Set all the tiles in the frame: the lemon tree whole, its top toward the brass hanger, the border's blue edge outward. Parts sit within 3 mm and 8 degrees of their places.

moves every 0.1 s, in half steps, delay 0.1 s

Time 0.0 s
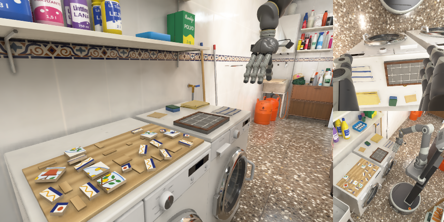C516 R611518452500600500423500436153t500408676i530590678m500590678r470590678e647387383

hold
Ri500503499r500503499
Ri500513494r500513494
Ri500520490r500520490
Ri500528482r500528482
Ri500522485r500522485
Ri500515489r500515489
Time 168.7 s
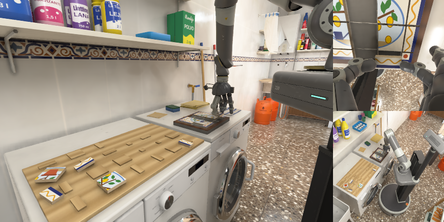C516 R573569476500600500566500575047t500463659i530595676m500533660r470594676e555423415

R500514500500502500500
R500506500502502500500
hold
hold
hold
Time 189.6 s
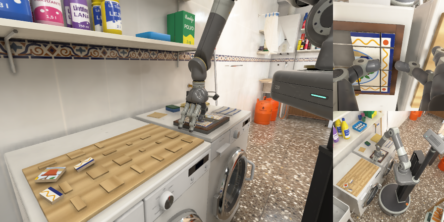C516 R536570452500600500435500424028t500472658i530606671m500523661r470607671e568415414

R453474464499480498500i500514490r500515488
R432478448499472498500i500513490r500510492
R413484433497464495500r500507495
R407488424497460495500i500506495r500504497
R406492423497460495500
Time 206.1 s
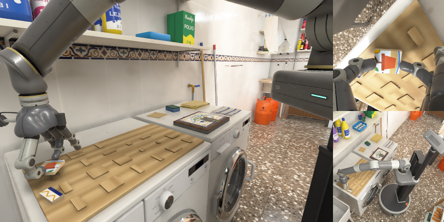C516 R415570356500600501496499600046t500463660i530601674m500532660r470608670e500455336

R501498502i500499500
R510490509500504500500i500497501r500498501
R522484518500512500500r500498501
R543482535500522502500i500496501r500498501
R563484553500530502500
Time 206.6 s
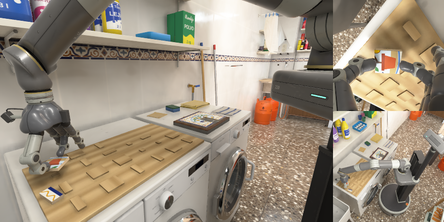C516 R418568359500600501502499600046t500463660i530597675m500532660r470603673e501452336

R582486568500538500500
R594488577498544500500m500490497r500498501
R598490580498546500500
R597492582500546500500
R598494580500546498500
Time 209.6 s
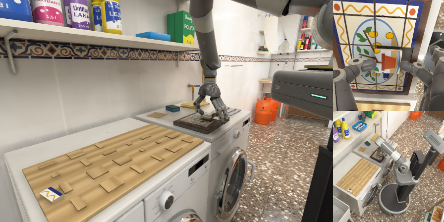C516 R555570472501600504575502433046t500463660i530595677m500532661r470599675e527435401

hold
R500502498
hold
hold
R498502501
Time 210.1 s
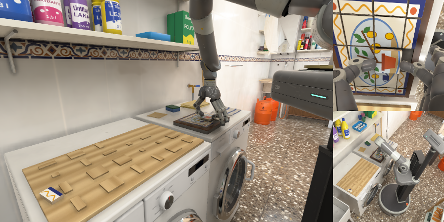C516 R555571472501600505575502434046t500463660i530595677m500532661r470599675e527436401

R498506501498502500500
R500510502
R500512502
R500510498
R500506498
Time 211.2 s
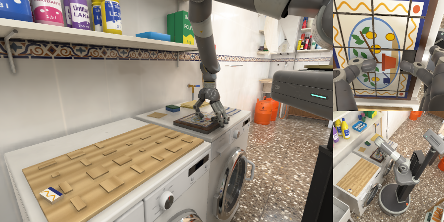C516 R555574472501600504574502433046t500463659i530595677m500533661r470599675e526438402

hold
R500496500
R499488498
R491478494500496498500
R483472484500492498500t500504496i500530480m500497499r500526482
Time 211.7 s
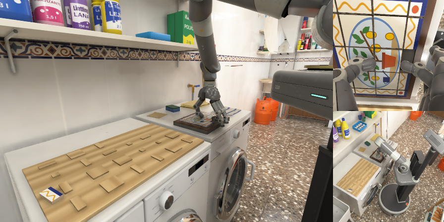C516 R555572472501600504574502433050t500461663i530595677m500535661r470599675e526436400

R466472463498486500500t500513495m500490499
R448476444498480500500t500503496i500523484m500498499r500520485
R427482427500472500500t500500497i500509493m500497499r500507494
R415488411498466500500t500505499m500495500
R412492406498464500500t500508499i500501500m500495499r500500499e488464425
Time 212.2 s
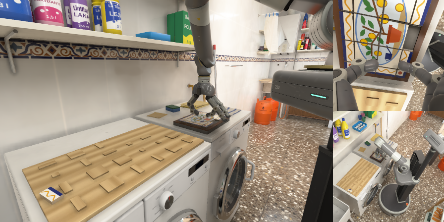C516 R543566460501600504584501446040t500467658i530623658m500530660r470623658e524428389

R412494406498464500500t500505500i500500499m500497500r500500499e489468425
R412494406498466500500i500499500m500498499r500500499e490474423
R412494406498466500500t500501499i500497502m500494498r500497503
R411494408498464500500t500498500i500503497m500499500r500501500
R411496408498464500500t500501499i500504497m500496499r500499501
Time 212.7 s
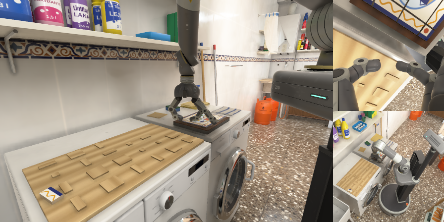C516 R519564434500600504597501477028t500473658i530619662m500524659r470623657e520420367

R409498408498466500500t500501500i500503497m500502501r500502498
R410498406498466500500i500505496r500501499
R410498406498464500500
R412500406498464500500i500503497
R411500408498464500500
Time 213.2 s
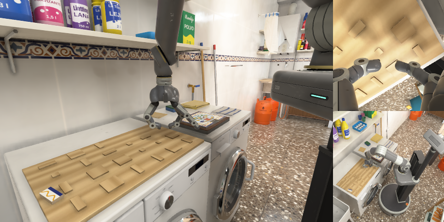C516 R494563408500600503599499511027t500473657i530623658m500524660r470625657e519419348

R411502408498464500500i500501499
R411502408500464500500
R412504406500466500500
R412504406498466500500
R412506406498464500500
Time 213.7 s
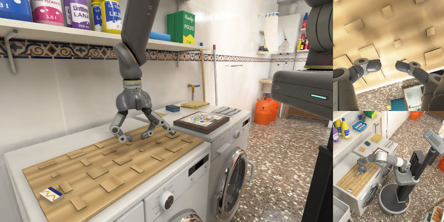C516 R470564383501600502590498544027t500474657i530625657m500524660r470625657e516423332

R411506408500464500500
R412506406500466500500
R412508406498466500500
R411510408498464500500
R421510419500468502500
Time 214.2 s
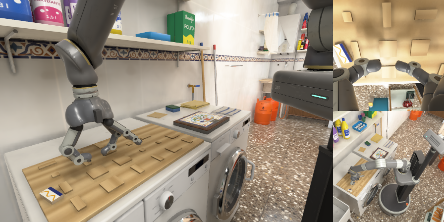C516 R443566354502600502567497574027t500474657i530625657m500524660r470625657e511437320

R435512430500474502500
R451520447500480502500
R463526464500486502500
R477526478498492501500
R488522489498496501500
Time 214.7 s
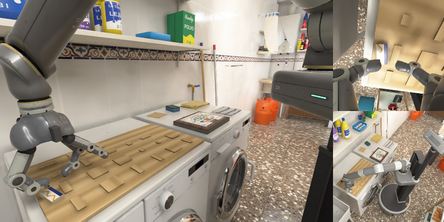C516 R428571339502600503551497586027t500474657i530625657m500524660r470625657e507448317

R497514497
hold
hold
R500498500500500500500
hold
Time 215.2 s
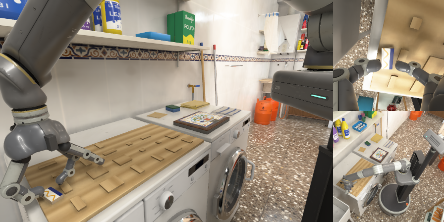C516 R427574338501600502550498587027t500474657i530625657m500524660r470625657e506449318

hold
R500506500
R500512500
R498514500
R498514500t500504500m500496500
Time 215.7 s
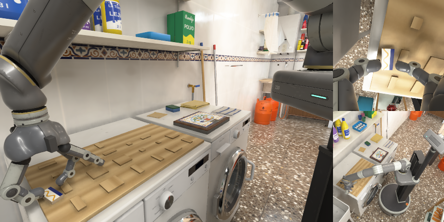C516 R427575338501600502550497587027t500474657i530625657m500524660r470625657e506450318

R500510500t500505500
R502506500m500495500
Rt500504500m500495500
R500502500t500498500m500500501
Rt500500499i500498502m500497498r500498502
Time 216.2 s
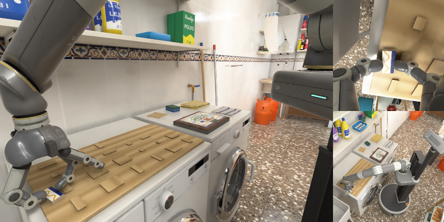C516 R427577337501600502550497587020t500477658i530625657m500520660r470625657e505452318

Rt500503498i500493506m500493496r500493506
R500500500t500502499i500493506m500496498r500493506
R500498500t500503499i500492506m500494498r500492506
R500494500t500504499i500492506r500492506
R500490500t500505498i500492506m500493497r500492506
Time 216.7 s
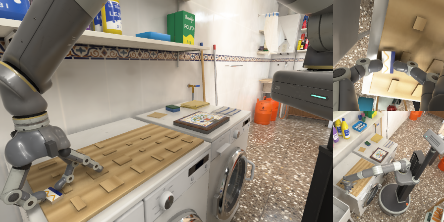C516 R427577337501600502550498587020t500477658i530617664m500519660r470616664e505452318

R500484500t500506498i500492505m500492497r500492505
R500480502t500506497i500492505m500491496r500492505
R500478502t500507497i500493504m500490496r500493504
R502480500i500492505m500489495r500492505
R500486500i500492504r500492504
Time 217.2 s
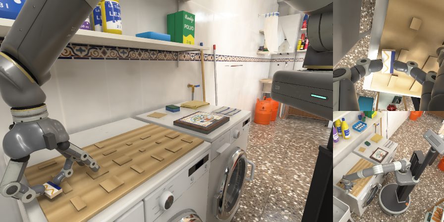C516 R427572338501600502550498587019t500477658i530605671m500519660r470605671e506449318

hold
R500500500i500495502r500496502
Ri500496502r500496502
R502498500
R510488509500504500500
R523478522500508500500
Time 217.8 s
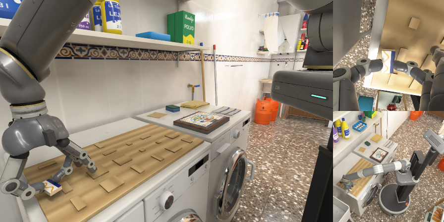C516 R428570338501600502551497586019t500477658i530595676m500519660r470595676e507447317

R544474540500516500500
R560478556500522500500
R577484572500528500500
R590488586500534500500
R595490589500536498500
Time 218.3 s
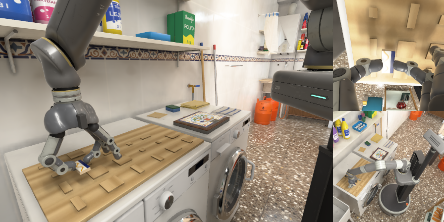C516 R443565353501600502566498575019t500477658i530595676m500519660r470595676e512435320

R595492589500536498500
R594494587500536498500
R594494587500536498500
R595494589500536498500
R595496589500534500500
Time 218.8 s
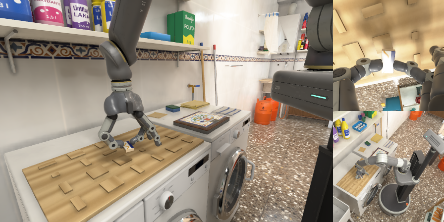C516 R469563377501600501588498547019t500477658i530595676m500519660r470595676e517423328

R595498589500534500500
R594498589500536498500
R594498587500536498500
R594500587500534498500
R595500589500534500500
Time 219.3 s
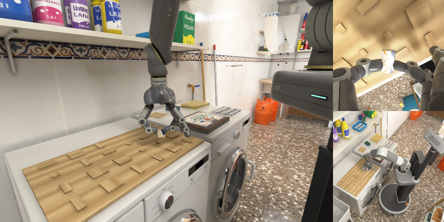C516 R495563401502600500599498515019t500477658i530595676m500519660r470595676e520417343

R595500589500536500500
R595502589500536498500
R594504587500536498500
R594504587500536500500
R595504589500534500500
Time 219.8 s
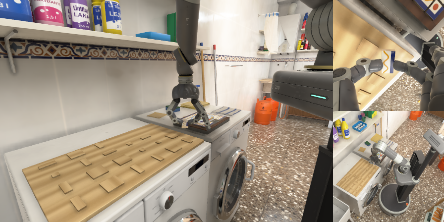C516 R521564426502600499598498481019t500477658i530595676m500519660r470595676e522417362

R595506589502534499500
R594506587502536499500
R594506587500536500500
R592508586500534500500
R584508578502530500500
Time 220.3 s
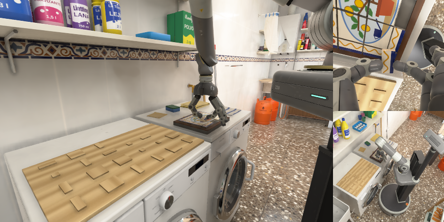C516 R550566453501600499585498447019t500477658i530595676m500519660r470595676e526425389

R569506564502526500500
R551506545502520499500
R534508531502512499500
R518514519502506500500
R510520509500504500500e509510521
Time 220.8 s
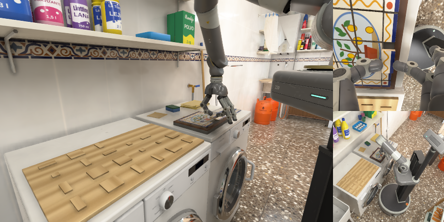C516 R562568464501600499575499434019t500477658i530595676m500519660r470595676e530431400

R503518503e505508514
R500514500e501508506
Re500506502
R500502498
hold
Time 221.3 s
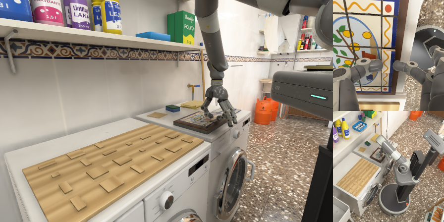C516 R563572465501600499574498433019t500477658i530595676m500519660r470595676e531433403

hold
R500502500
R500506500
R500508500
R498508500
R498508500
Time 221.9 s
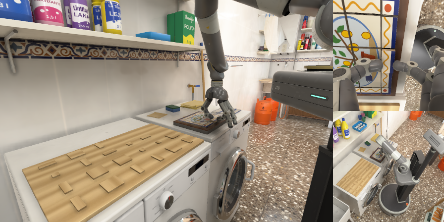C516 R563573465501600499574498433019t500477658i530595676m500519660r470595676e530434403

R500506500
Rt500508496m500490496
hold
hold
Rt500503498m500495497
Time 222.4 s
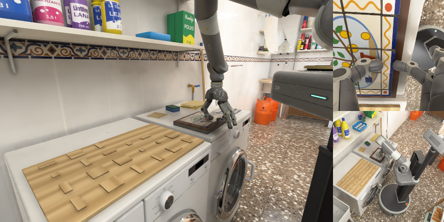C516 R563574465501600499574498433019t500478658i530595676m500520661r470595676e530435404

Rt500499500m500499499
Rt500498500m500501499
Rt500496500m500503500
Rm500503500
Rt500499500i500513493r500513493
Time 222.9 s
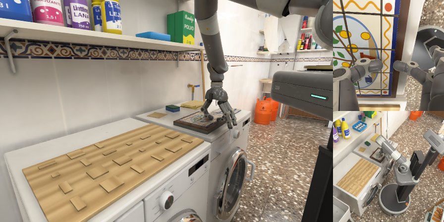C516 R563574465501600499574498433021t500476658i530595676m500520661r470595676e530435404

hold
Ri500513493r500513492
R500496500i500514491r500514491
R500486500i500514490r500513491
R501470496t500493500i500512491m500508500r500512491
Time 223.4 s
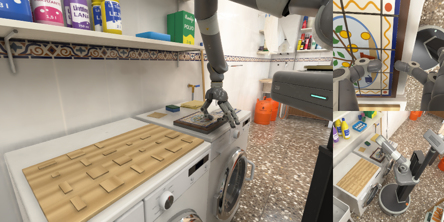C516 R563573465501600499574498433025t500475658i530613666m500522661r470613666e530434403

R502454492t500486503i500508493m500516505r500508493
R504440484t500486505i500505496
R506428475i500503497r500503497
R510420469
R508418467r500501499
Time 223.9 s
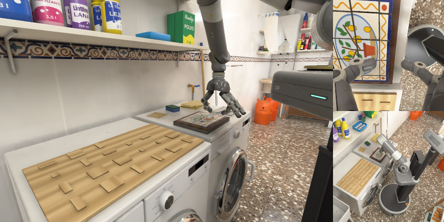C516 R564558461501600500574499433053t500461662i530624658m500538666r470623658e533421393

R507432473i500504496
R505454481i500505496r500501500
R502474490
Rt500499500i500504496
Ri500501499
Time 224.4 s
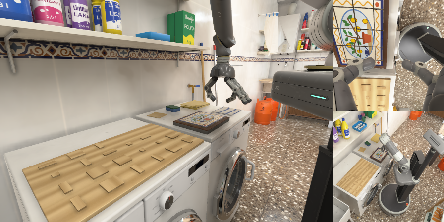C516 R566544455501600500574499433055t500460663i530624658m500538666r470625656e535413385

hold
hold
hold
hold
hold
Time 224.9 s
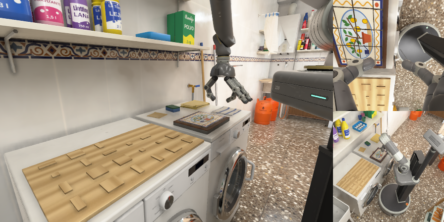C516 R566544455501600499574498433056t500459664i530625657m500538666r470625657e535413385

hold
hold
hold
hold
hold
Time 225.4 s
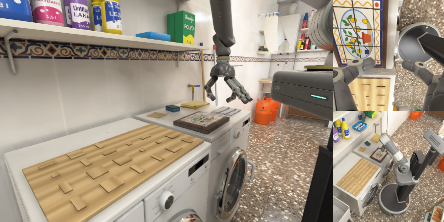C516 R566544455501600499574498433056t500459664i530625657m500538666r470625657e535413385

done
